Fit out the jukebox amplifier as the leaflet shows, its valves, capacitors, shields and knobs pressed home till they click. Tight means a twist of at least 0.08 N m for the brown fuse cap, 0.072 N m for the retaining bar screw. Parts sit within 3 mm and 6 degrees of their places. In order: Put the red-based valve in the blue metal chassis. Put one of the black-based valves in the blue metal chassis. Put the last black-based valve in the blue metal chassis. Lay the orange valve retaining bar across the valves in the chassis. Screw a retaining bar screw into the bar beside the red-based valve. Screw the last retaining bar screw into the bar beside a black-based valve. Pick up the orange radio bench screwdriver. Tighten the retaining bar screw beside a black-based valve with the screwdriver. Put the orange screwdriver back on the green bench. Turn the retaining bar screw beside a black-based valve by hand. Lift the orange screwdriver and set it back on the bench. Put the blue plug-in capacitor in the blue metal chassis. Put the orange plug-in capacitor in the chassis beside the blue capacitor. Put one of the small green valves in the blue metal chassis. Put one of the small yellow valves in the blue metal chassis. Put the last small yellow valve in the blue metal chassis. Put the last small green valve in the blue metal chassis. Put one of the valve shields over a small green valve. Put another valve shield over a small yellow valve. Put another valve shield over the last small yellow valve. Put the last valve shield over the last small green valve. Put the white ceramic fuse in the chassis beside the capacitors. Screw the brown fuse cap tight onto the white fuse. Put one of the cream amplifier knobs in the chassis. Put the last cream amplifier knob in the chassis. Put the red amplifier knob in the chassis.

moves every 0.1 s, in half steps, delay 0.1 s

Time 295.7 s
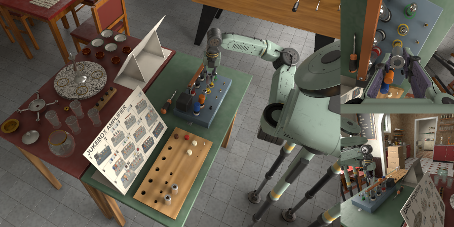C552 R547757512500600500599500487026e634719498

R501538498
R500536500e510514501
R500540500e506514502
R500542500500502500500e508518502
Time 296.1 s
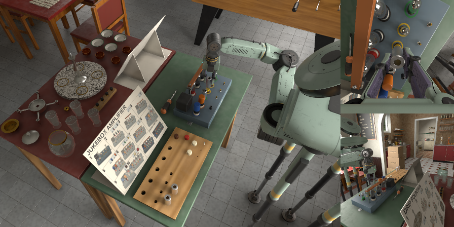C552 R548765511500600500599500487026e635723498

R500538500500516500500
R500526500499530502500
R500516500500536500500
R499506502500536500500
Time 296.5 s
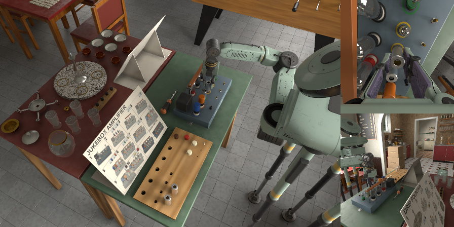C552 R548772511500600500596500472026e636725499

R498500499500536500500e501486496
R501500498500536500500
R501500498500536500500
R502502501500536500500
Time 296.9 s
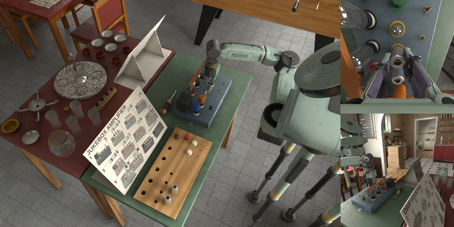C552 R548773511500600500585500447026e636723498

R501502502500536500500e503486497
R499500502500534500500
R500502500500522500500
hold
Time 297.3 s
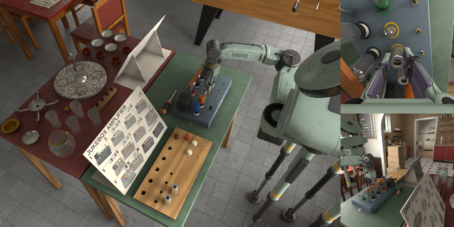C552 R548773511500600500568500427026e637721497

R500502500
hold
hold
R500510500
R500518500
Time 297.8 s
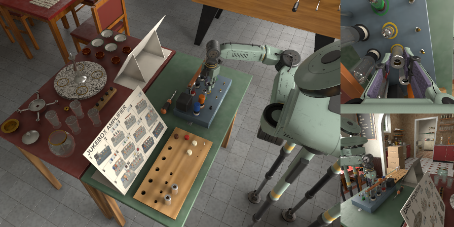C552 R548774511500600500568500426026e637722498

R498520499
R498526499
R500528500
R500526500
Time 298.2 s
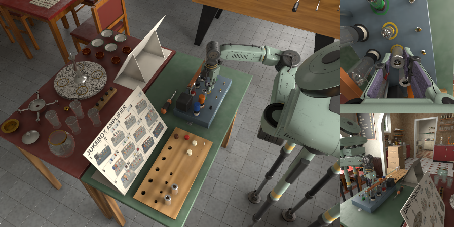C552 R548775511499600500567501426026e637722498

R500518500
R500508500
R500506500
hold
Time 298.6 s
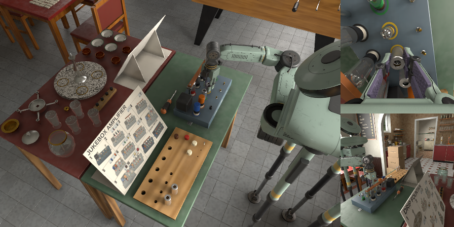C552 R548775511499600500567501426026e637723498

hold
R500504500500500500512
R500502500
hold
hold
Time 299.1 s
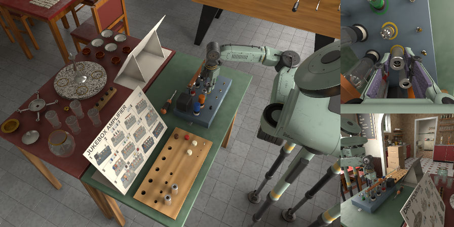C552 R548776511499600500567501426037e637723498

hold
hold
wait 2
R500480500e497484497
R499458498e495474495
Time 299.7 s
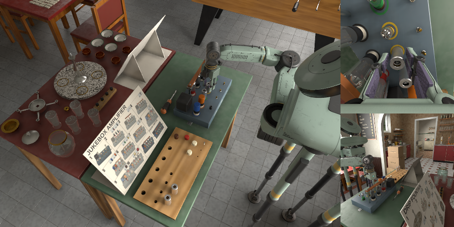C552 R548774511499600500567501426038e637722498

R496436484e492466491
R490424468e486460492
R479442436500498500500e479462494
R469470406500496500500e471470498
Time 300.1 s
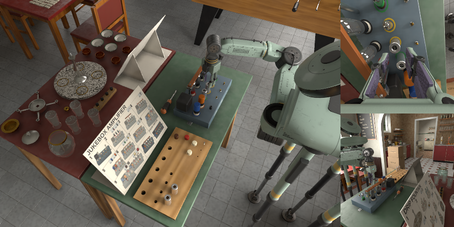C552 R545760504499600500568501427038e634714496

R461490383499494498500e465472500
R457500373498494499503e448482506
R458508371498492499500e434508519
R457510367498490499500
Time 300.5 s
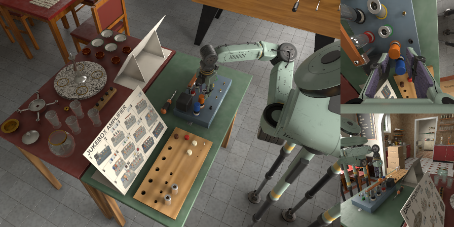C552 R536759477500600501571500430041e623711497

R456514369500490500500e409500512
R455516367499490502500e393512511
R458520371498488501500
R456524369498486499500e370520496
